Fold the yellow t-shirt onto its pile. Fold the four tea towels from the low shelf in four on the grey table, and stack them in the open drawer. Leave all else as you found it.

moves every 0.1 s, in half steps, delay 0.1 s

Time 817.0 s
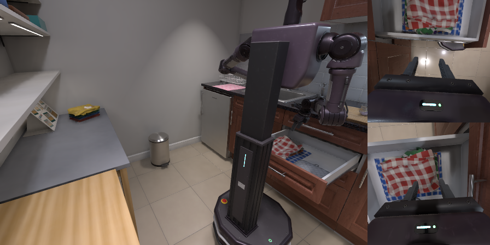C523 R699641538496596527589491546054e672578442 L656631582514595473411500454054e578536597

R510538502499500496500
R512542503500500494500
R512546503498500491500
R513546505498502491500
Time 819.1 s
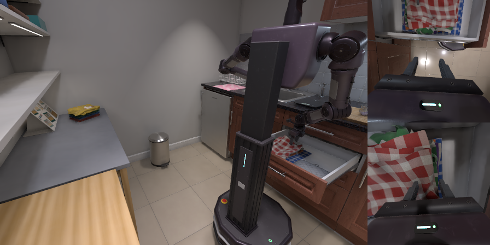C523 R705672541507597521587484546054e684575452 L656631582514595473411500454054e578536597

R498520500
R498514500
R499510498
hold
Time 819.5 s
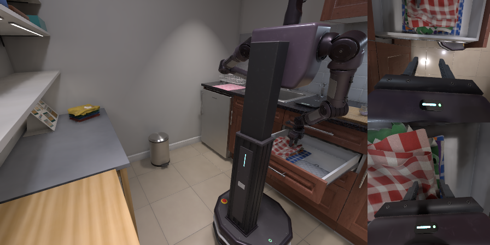C523 R705676541508598520588484545054e683574456 L656631582514595473411500454054e578536597

hold
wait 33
R499500496500500500496
R495502495500500500491
hold
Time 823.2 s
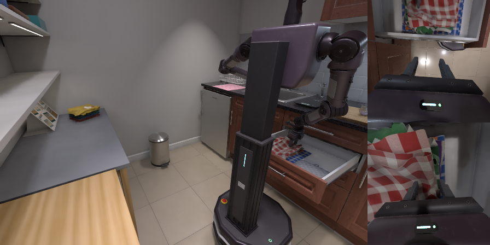C523 R704676541507598520588484545054e683574456 L656631582514595473411500454054e578536597

R495500497500500500486
R493500494
R495500495500500500495
R495498495
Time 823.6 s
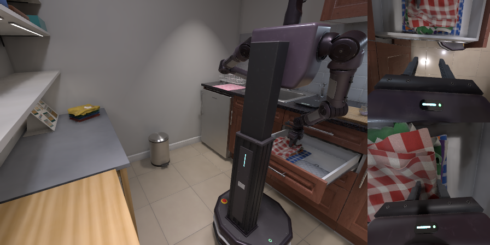C523 R703677541507598520588484545040e683574456 L656631582514595473411500454054e578536597

R495498497500500500495
R495498497
R495498497
hold
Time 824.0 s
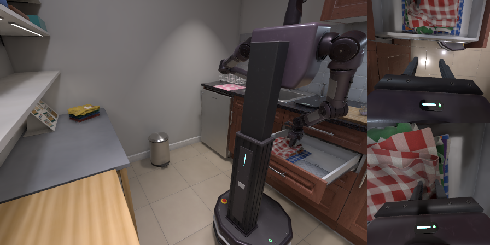C523 R702677540507598519588485545030e682574455 L656631582514595473411500454054e578536597

hold
hold
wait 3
R502496499500500502508
R506496501499500504517
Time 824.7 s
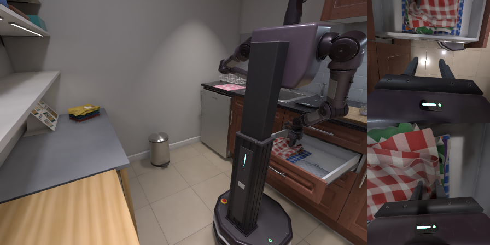C523 R702677540507598519588485545030e682574455 L656631582514595473411500454054e578536597

R510496502499500504500
R510498502497500503525
R508500502497500503500
R506500501499500504500
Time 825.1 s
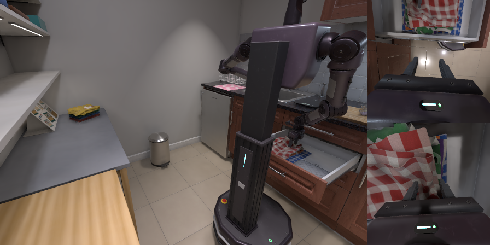C523 R704676541504598517588488546055e683574457 L656631582514595473411500454054e578536597

R504502501499500506500
R502504500496500507500
R500504498496500507500
R500504498496500507500
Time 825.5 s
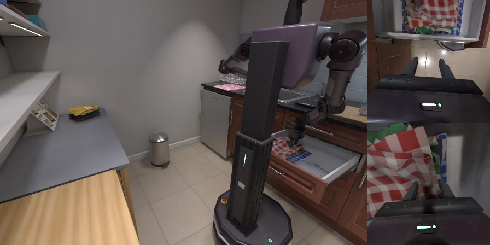C523 R704677541499599515589494546055e684572462 L656631582514595473411500454054e578536597

R499502498
R499500498500500502495
R497500495
R495498495502500499490
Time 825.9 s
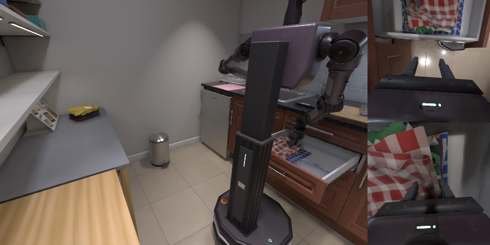C523 R704678541496599513589497546055e685571465 L656631582514595473411500454054e578536597

R495500495
R495500495500500500493
R495498497
R495500497
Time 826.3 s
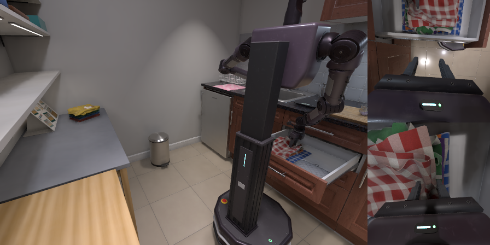C523 R703678541496599514589497546040e684572463 L656631582514595473411500454054e578536597

R495500495
hold
hold
hold
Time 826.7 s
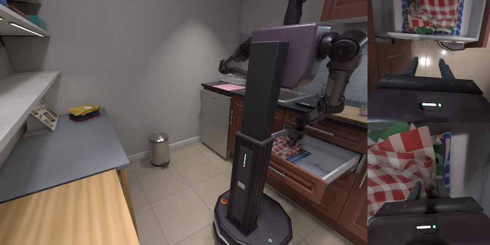C523 R703678540497599514589497546040e684572463 L656631582514595473411500454054e578536597

hold
R497498497500500500495
R495498497500500500490
R495498495
R495498495500500500490
R495498495
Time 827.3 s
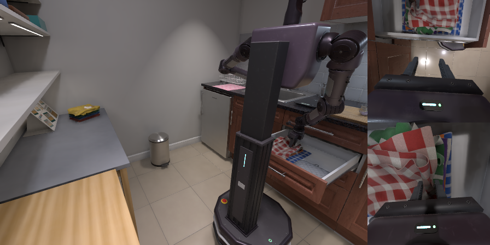C523 R702678540497599514589497546025e684572462 L656631582514595473411500454054e578536597

R493498494500500500496
R493498494
R495498497500500500495
R495498497
